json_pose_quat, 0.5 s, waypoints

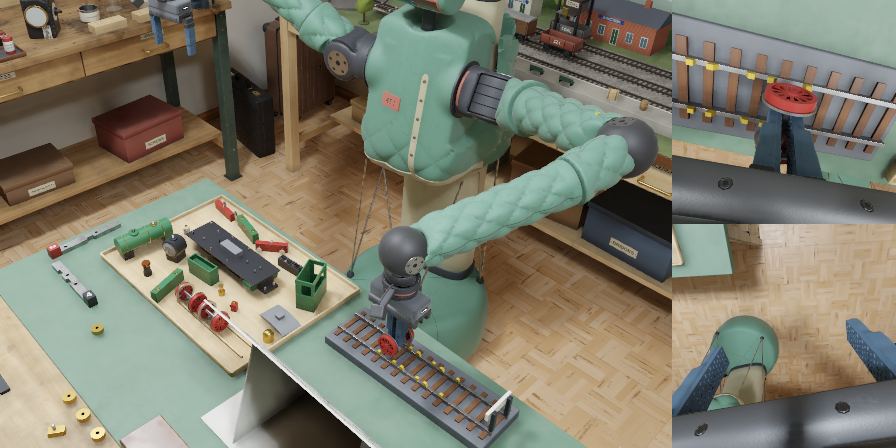R 559 -449 330, 0 0 -100, 0 -100 0, 110. L 850 440 71, 0 0 -100, -12 -99 0, 7. Base. Camera 1679 924 1047, -64 -49 -60, -61 79 1
{"right": {"position": [0.559, -0.449, 0.330], "rotation": [0.001, -1.000, 0.000, 0.001], "gripper": 0.110}, "left": {"position": [0.850, 0.440, 0.071], "rotation": [0.001, 0.998, -0.062, 0.000], "gripper": 0.007}, "base": [0.000, 0.000, 0.000]}

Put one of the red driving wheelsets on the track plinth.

{"left": {"position": [0.850, 0.440, 0.059], "gripper": 0.000}}
